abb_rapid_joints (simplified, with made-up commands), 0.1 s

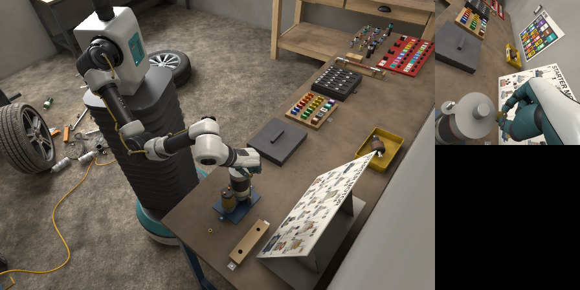R joints 35 32 88 55 -85 -38, 578 -358 202, 16 0 -99, 75 65 12, 0, tips 14 35 124, 17 58 126, 6 44 71, -10 40 63, -21 39 56. Torso joints 441. Base. Camera 684 -927 970, -23 64 -73, 97 24 -10
MoveAbsJ [35.2,31.6,88.1,54.5,-85.4,-37.6], v10, fine, tool0;
g_MoveTo 0.4;
Set_thumb [14.2,35.4,123.7];
Set_index [17.2,58.0,125.5];
Set_middle [6.4,43.6,70.8];
Set_ring [-9.9,40.0,62.9];
Set_little [-21.0,39.3,56.2];
Set_torso [440.7];
Set_base [0.0,0.0,0.0];

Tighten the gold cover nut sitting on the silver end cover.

MoveAbsJ [30.6,26.8,96.0,34.0,-82.4,-9.6], v1000, fine, tool0;
g_MoveTo 0.0;
Set_thumb [16.9,47.7,119.5];
Set_index [18.4,43.2,120.5];
Set_middle [6.4,43.5,68.6];
Set_ring [-9.9,40.0,60.7];
Set_little [-20.6,40.3,54.2];
Set_base [-0.1,0.0,0.0];
